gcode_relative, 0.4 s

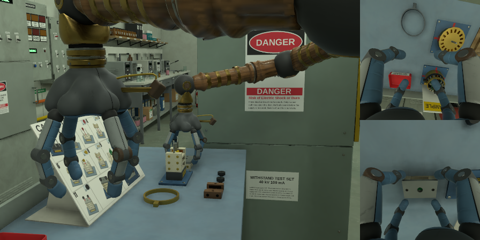R 754 -302 879, 0 0 -100, 54 84 0, 100, tips 0 -59 179, 60 0 179, -1 60 178, -60 0 178. L 539 541 1079, 0 0 -100, -93 37 0, 99, tips 0 59 179, 60 0 179, 0 -59 179, -59 0 179. Camera 154 1022 1274, 42 -89 -17, -91 -42 -2

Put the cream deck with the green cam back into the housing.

T1 G91 G1 X0.5 Y-0.1 Z-11.3
T2 G91 G1 X0.1 Y0.0 Z0.0 A0.0 B0.0 C0.0 S99.5
